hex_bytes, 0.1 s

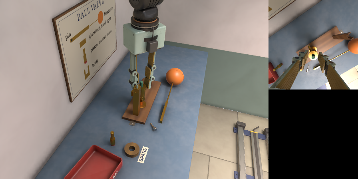R 39 523 686, 0 100 0, 87 0 50, 44. Camera 645, 1 63 78, 100 -2 0

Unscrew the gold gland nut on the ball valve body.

8008008008007FF9E7C03
